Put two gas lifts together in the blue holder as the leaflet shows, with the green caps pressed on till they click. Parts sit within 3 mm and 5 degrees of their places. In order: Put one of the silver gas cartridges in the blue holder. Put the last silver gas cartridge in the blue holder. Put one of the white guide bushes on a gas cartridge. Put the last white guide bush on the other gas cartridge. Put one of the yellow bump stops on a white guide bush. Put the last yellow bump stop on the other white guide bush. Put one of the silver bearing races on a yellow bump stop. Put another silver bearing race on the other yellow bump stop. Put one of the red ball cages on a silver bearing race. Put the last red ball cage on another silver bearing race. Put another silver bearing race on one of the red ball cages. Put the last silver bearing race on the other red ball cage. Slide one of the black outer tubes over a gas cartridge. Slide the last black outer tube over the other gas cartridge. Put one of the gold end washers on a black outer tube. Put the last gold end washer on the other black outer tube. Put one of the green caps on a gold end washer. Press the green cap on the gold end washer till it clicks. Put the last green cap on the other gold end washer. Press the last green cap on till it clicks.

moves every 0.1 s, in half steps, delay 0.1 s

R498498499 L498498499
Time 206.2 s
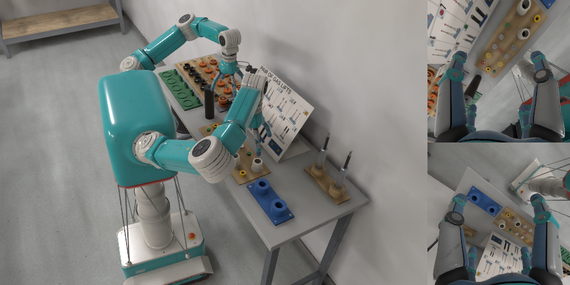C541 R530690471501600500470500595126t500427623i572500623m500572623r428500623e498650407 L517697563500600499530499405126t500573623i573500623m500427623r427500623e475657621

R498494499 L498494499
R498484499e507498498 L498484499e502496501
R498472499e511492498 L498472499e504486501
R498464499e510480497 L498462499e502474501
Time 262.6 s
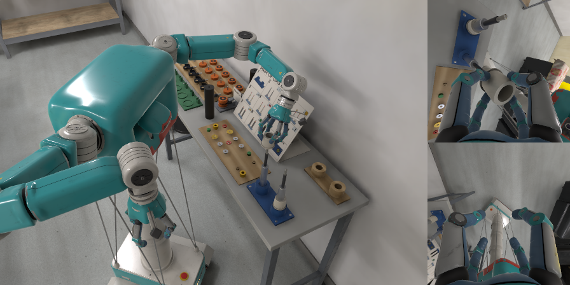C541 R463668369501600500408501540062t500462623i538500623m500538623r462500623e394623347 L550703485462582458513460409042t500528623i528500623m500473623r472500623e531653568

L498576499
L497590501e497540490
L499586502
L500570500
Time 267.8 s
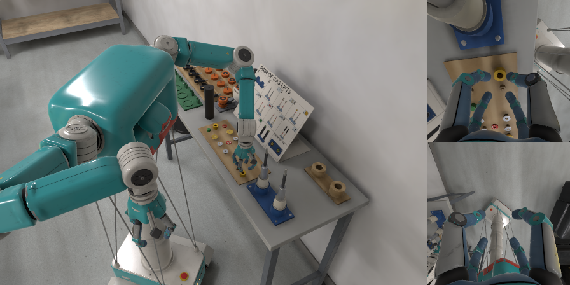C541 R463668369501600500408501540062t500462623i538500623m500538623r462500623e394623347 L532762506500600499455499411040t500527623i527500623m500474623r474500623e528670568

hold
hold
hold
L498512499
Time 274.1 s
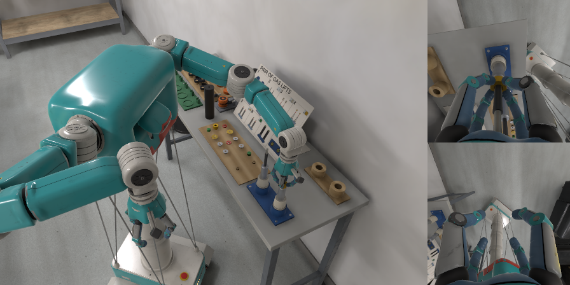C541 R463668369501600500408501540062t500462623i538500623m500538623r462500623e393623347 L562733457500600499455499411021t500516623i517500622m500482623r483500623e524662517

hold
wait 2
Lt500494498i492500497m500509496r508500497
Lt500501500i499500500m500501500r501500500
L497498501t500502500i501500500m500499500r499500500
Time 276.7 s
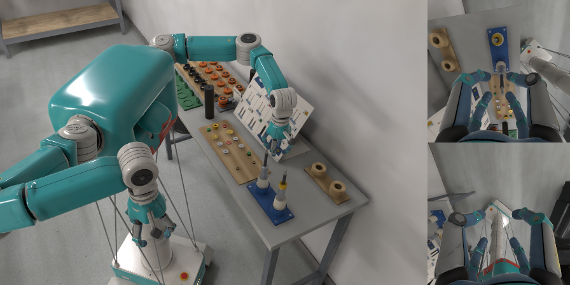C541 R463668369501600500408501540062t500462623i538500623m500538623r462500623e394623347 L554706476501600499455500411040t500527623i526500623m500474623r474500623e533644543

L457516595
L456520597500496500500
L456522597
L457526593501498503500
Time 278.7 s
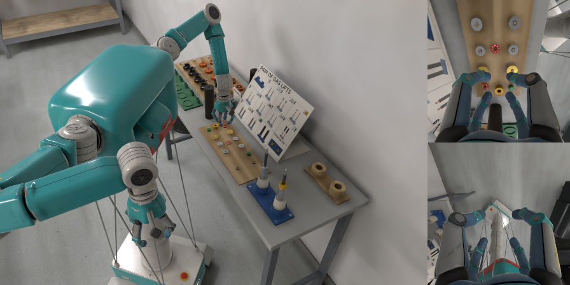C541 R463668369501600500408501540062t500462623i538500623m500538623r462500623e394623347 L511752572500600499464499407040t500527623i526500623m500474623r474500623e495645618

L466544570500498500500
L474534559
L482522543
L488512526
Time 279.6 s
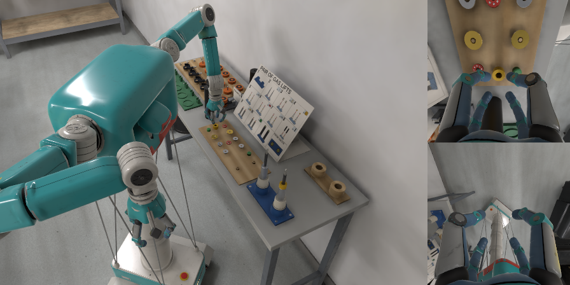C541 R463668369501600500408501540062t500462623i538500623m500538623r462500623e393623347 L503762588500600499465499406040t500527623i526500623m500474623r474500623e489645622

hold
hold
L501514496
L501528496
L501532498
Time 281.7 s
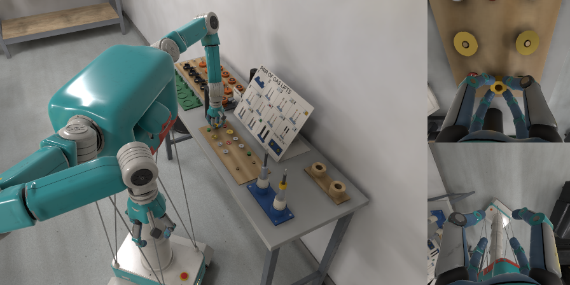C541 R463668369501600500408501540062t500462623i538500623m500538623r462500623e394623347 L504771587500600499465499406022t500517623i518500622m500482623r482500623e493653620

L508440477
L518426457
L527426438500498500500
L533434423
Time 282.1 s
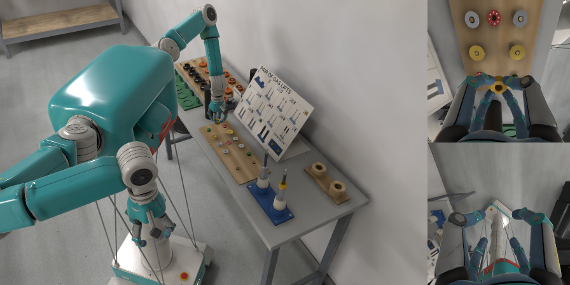C541 R463668369501600500408501540062t500462623i538500623m500538623r462500623e394623347 L507758581500600499466499406022t500517623i518500622m500482623r482500623e491645620

L535440417
L535444415
L536446413
L539446412
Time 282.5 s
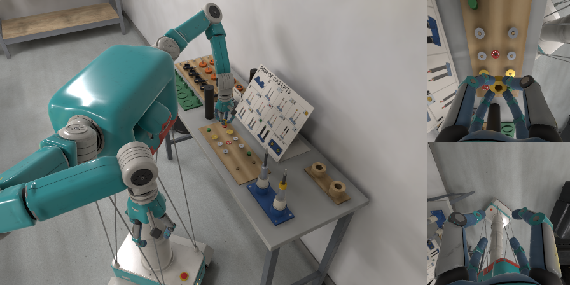C541 R463668369501600500408501540062t500462623i538500623m500538623r462500623e394623347 L514745563500600499466499406022t500517623i518500622m500482623r482500623e496644617

L539446412e556502457
L536446413
L536446413
L536446413
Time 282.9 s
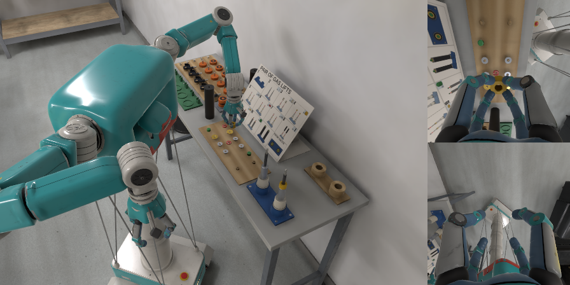C541 R463668369501600500408501540062t500462623i538500623m500538623r462500623e393623347 L523733544500600499466499406022t500517623i518500622m500482623r482500623e508645608

L536444413
L536444413
L536446413
L536446413
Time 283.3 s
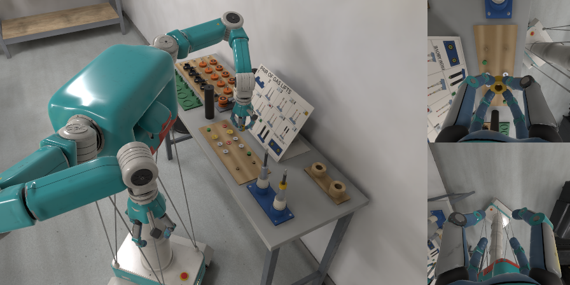C541 R463668369501600500408501540062t500462623i538500623m500538623r462500623e393623347 L531722524500600499466499406022t500517623i518500622m500482623r482500623e519645595

L539448412
L539450412
L539456410e530484413
L542462409499500497500e525490413
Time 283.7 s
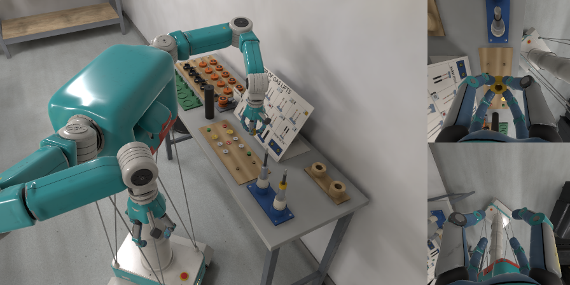C541 R463668369501600500408501540062t500462623i538500623m500538623r462500623e393623347 L539711505499600499466499406022t500517623i518500622m500482623r482500623e528644578

L540470414e520500418
L536480426e514500422
L526490446
L518492464
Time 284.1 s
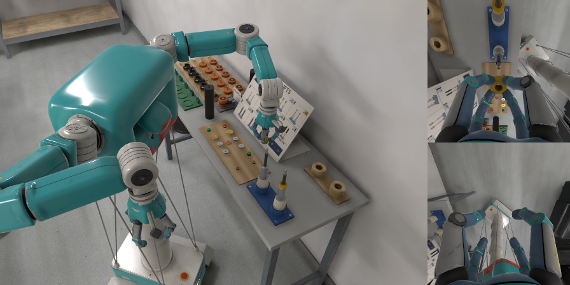C541 R463668369501600500408501540062t500462623i538500623m500538623r462500623e393623347 L548706487500600499466499406022t500517623i518500622m500482623r482500623e533643560

L509494482
L502496494
hold
L498498499
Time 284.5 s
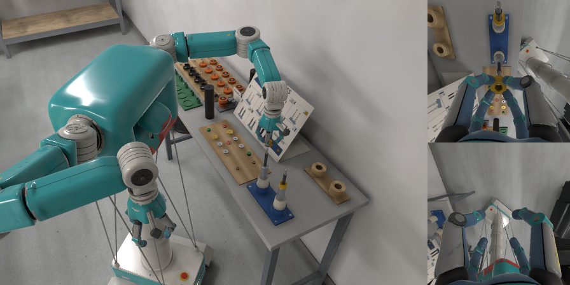C541 R463668369501600500408501540062t500462623i538500623m500538623r462500623e393623347 L550706484500600499466499406022t500517623i518500622m500482623r482500623e533643555

hold
hold
hold
L497510501
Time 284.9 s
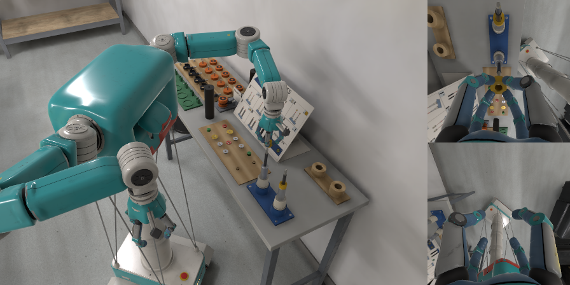C541 R463668369501600500408501540062t500462623i538500623m500538623r462500623e393623347 L550706484500600499466499406022t500517623i518500622m500482623r482500623e533643554

L497524501
L497532501
L499534502
L499530502
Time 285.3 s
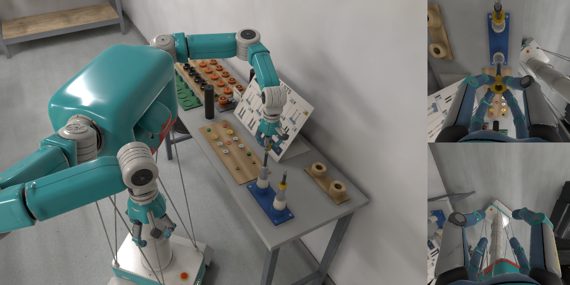C541 R463668369501600500408501540062t500462623i538500623m500538623r462500623e393623347 L549711484500600499466499406022t500517623i518500622m500482623r482500623e533645554

L498526499500500500500
L497524501
L497524501
L500536500
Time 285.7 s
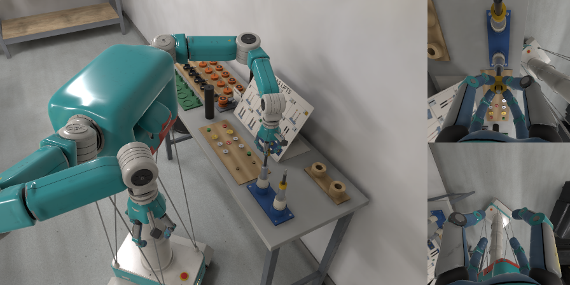C541 R463668369501600500408501540062t500462623i538500623m500538623r462500623e393623347 L549718484500600499466499406022t500517623i518500622m500482623r482500623e533649554

L500552500
L499554502
L497546501
L497532501
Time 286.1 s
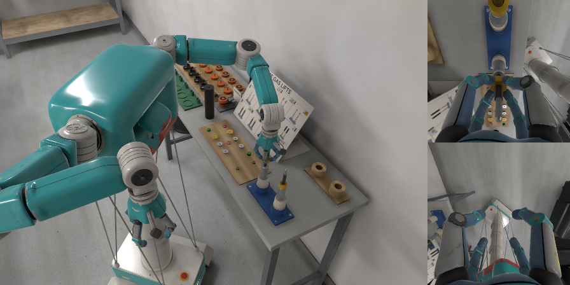C541 R463668369501600500408501540062t500462623i538500623m500538623r462500623e393623347 L550729484500600499466499406022t500517623i518500622m500482623r482500623e533655552

L497520501
hold
L500500500
hold
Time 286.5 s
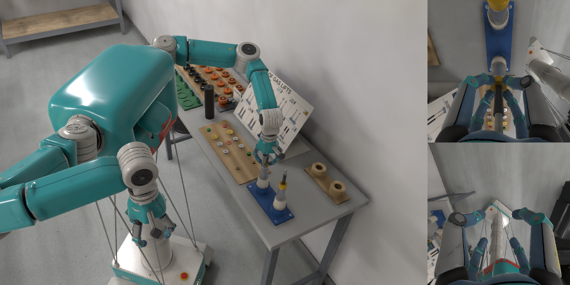C541 R463668369501600500408501540062t500462623i538500623m500538623r462500623e393623347 L549733484500600499466499406022t500517623i518500622m500482623r482500623e533658552

hold
hold
Lt500495498i492500497m500509496r508500496
Lt500500499i499500500m500501500r501500500
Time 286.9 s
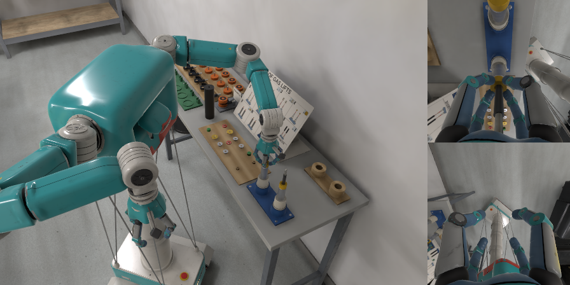C541 R463668369501600500408501540062t500462623i538500623m500538623r462500623e393623347 L550733484500600499466499406022t500517623i518500622m500482623r482500623e533658552

Lt500501500i501500500m500499500r499500500
Lt500502500i503500500m500497500r498500500
Lt500503500i504500500m500496500r497500500
Lt500506500i506500500m500494500r494500500
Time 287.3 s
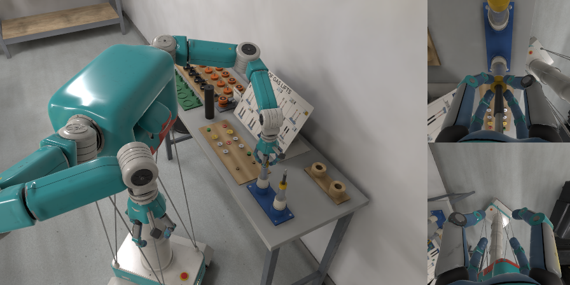C541 R463668369501600500408501540062t500462623i538500623m500538623r462500623e393623347 L550733484500600499466499406027t500520623i520500623m500479623r480500623e533658552

Lt500506500m500495500
hold
Li502500500
hold
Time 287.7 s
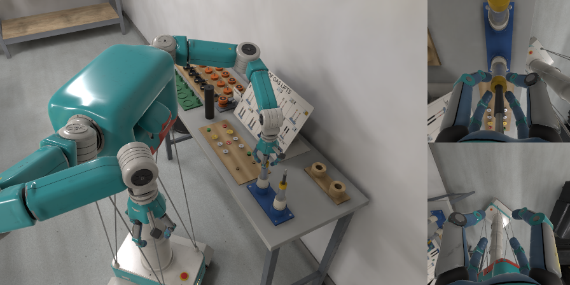C541 R463668369501600500408501540062t500462623i538500623m500538623r462500623e393623347 L550733484500600499466499406038t500526623i525500623m500474623r475500623e533658552

L498484499
L498462499
L497436501t500498500i497500499m500504499r504500499
L497420501t500494498i491500497m500509497r509500497
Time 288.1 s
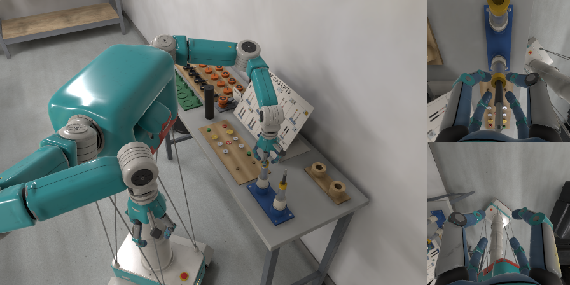C541 R463668369501600500408501540062t500462623i538500623m500538623r462500623e393623347 L550728484500600499466499406039t500526623i526500623m500474623r474500623e533656552

L499414502t500498499i497500499m500503499r503500499
L497418501t500495498i492500497m500508497r508500497
L493438514t500502502i504500502m500496502r496500502
L486464533
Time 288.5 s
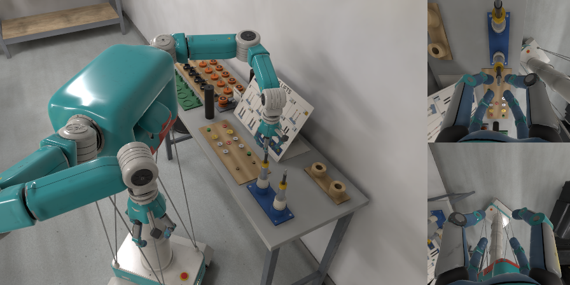C541 R463668369501600500408501540062t500462623i538500623m500538623r462500623e393623347 L549710484501600499466499406028t500522621i519500621m500481621r481500621e533647554

L475494557m500495502
L464522574t500501500
L459544583r499500500
L458558580
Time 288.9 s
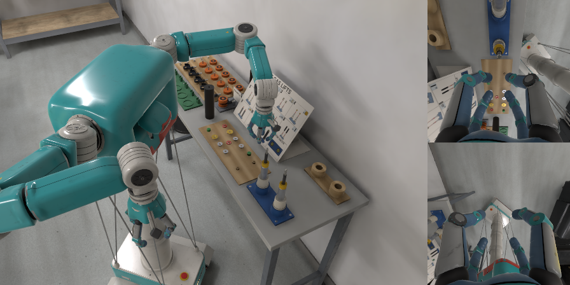C541 R463668369501600500408501540062t500462623i538500623m500538623r462500623e394623347 L543712497501600499466499406034t500524623i524500623m500476623r476500623e532645566

L457564576e480520565
L457568571e479516558
Re498502499 L458570568e479524552
L457574565
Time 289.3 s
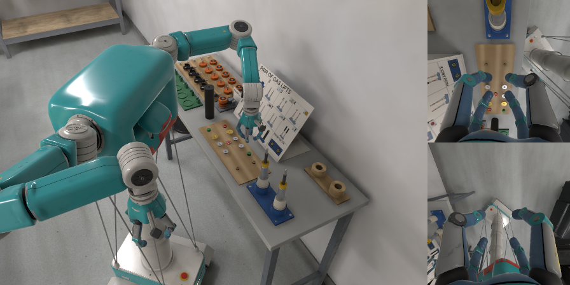C541 R463668369501600500408501540062t500462623i538500623m500538623r462500623e394623347 L534727513500600499466499406035t500524623i524500623m500476623r476500623e527648581

L456576563
L455578560
L455578558
L456580556
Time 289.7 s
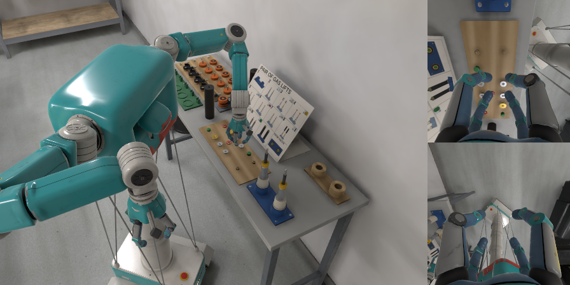C541 R463668369501600500408501540062t500462623i538500623m500538623r462500623e394623347 L525744527500600499466499406035t500524623i524500623m500476623r476500623e522656591

L459576555
L464568553
L471554545
L478536532
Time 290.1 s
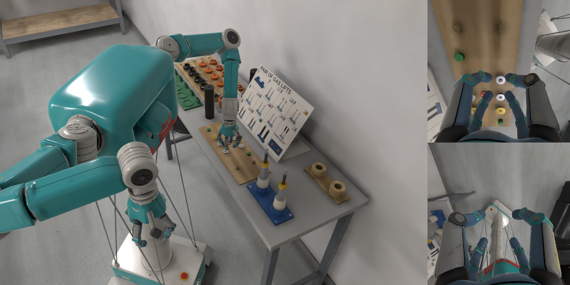C541 R463668369501600500408501540062t500462623i538500623m500538623r462500623e394623347 L517760539500600499466499406035t500524623i524500623m500476623r476500623e516664598

L486520520
L495508509
hold
hold
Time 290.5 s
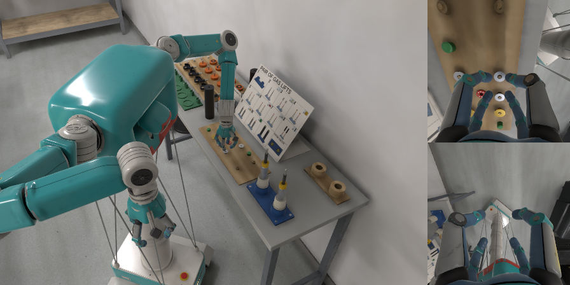C541 R463668369501600500408501540062t500462623i538500623m500538623r462500623e394623347 L514765542500600499466499406035t500524623i524500623m500476623r476500623e513667601

hold
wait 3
L498512499e506506489
L499526497
L499530497
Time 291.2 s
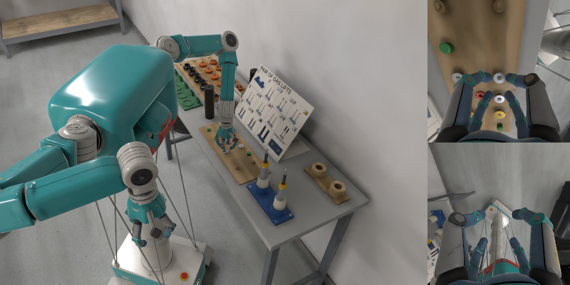C541 R463668369501600500408501540062t500462623i538500623m500538623r462500623e394623347 L514767542500600499466499406035t500524623i524500623m500476623r476500623e514667600

L498528499
L497522501
L497516501
hold
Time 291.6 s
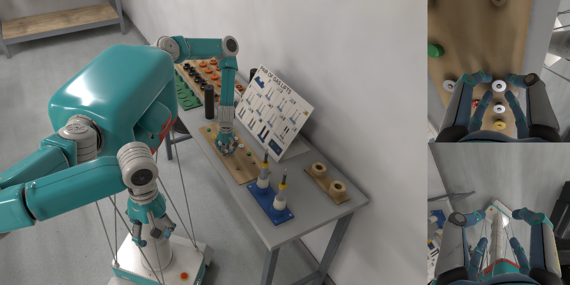C541 R463668369501600500408501540062t500462623i538500623m500538623r462500623e394623347 L514773542500600499466499406035t500524623i524500623m500476623r476500623e514672598

L500500500
Lt500496500i496500500m500504500r504500500
Lt500495500i495500500m500505500r505500500
Li495500500r505500500
Lt500495500i495500500m500505500r505500500
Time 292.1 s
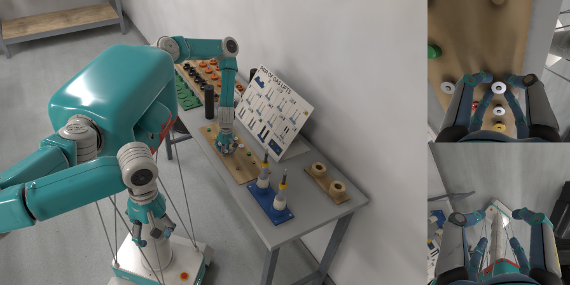C541 R463668369501600500408501540062t500462623i538500623m500538623r462500623e394623347 L514773542500600499466499406030t500521623i522500623m500478623r478500623e514672597

Lt500498499i496500498m500504498r504500498
Lt500498500i497500500m500503500r503500500
Lt500498499i497500498m500503498r504500498
Li497500499m500502499r503500499
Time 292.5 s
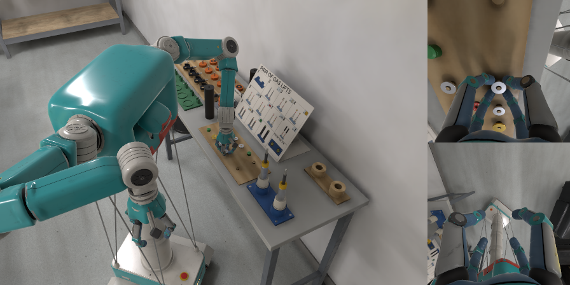C541 R463668369501600500408501540062t500462623i538500623m500538623r462500623e394623347 L514773542500600499466499406023t500518623i518500623m500482623r482500623e514672597

Lm500503499
hold
hold
L500490500
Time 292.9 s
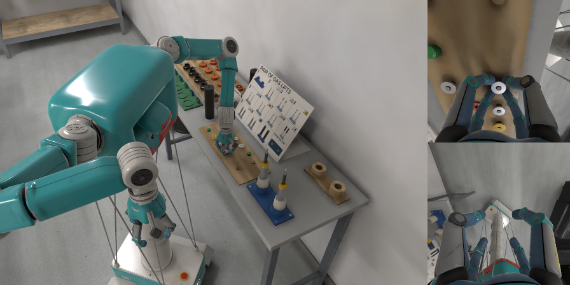C541 R463668369501600500408501540062t500462623i538500623m500538623r462500623e394623347 L514773542500600499466499406023t500518623i518500623m500482623r482500623e514672597

L500478500
L501462498
L503446492
L513430477
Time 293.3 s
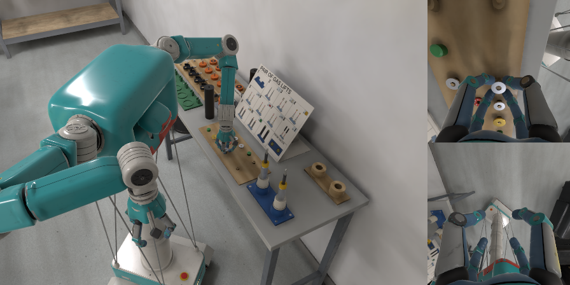C541 R463668369501600500408501540062t500462623i538500623m500538623r462500623e394623347 L514769541500600499466499406023t500518623i518500623m500482623r482500623e514670599

L523418461
L531418450
L536422443
L539424440e533464457
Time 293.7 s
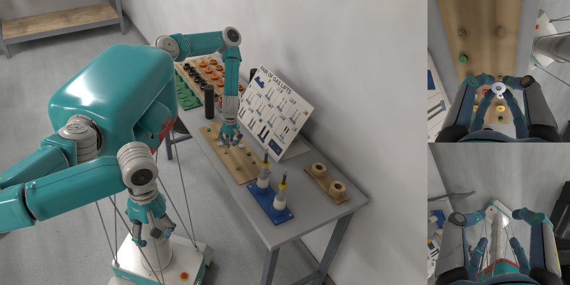C541 R463668369501600500408501540062t500462623i538500623m500538623r462500623e394623347 L519753534501600499466499406023t500518623i518500623m500482623r482500623e517661597

L542426439
L540426438
L539426440
L539426440
